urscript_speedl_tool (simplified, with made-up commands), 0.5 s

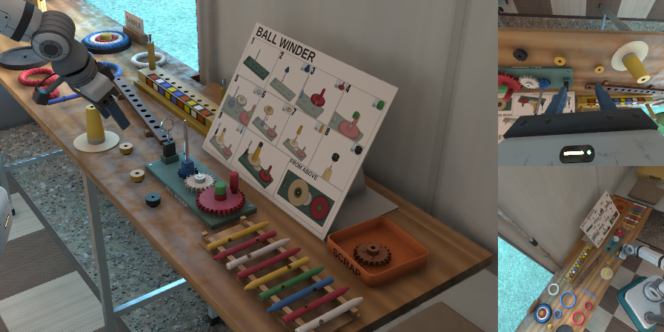R -274 614 1223, 34 89 32, -67 -1 74, 55. Base. Camera 745, 0 51 86, 100 0 0

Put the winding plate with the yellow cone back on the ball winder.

speedl(in_tool([0.043, 0.225, -0.006, -0.04, -0.03, -0.09]), a=5)
rq_move(116)
set_base([0.000, 0.000, 0.000])
